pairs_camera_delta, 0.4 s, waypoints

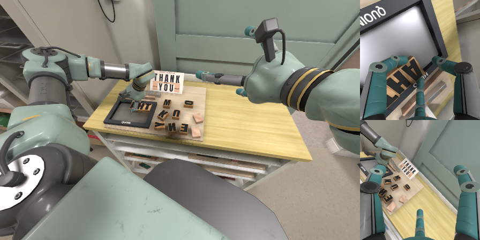R 124 -126 318, -34 -50 79, 93 -28 23, 142, tips 0 -82 147, 71 41 147, -71 41 147. L -266 -89 711, -50 43 75, -85 -39 -35, 58, tips 0 37 147, 33 -18 147, -32 -18 146. Base. Camera 545, 0 -64 -77

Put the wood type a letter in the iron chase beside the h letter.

R: position x=+1 y=+0 z=+0 rotation rx=+0.1 ry=+0.0 rz=+0.0 | L: position x=+2 y=-1 z=-1 rotation rx=+0.0 ry=+0.1 rz=+0.0 grip=+2 thumb thumb_x=+0 thumb_y=+8 thumb_z=+0 index index_x=-2 index_y=-5 index_z=-1 middle middle_x=+1 middle_y=-6 middle_z=-1 | base forward=+0 left=+1 turn_left=+0.0
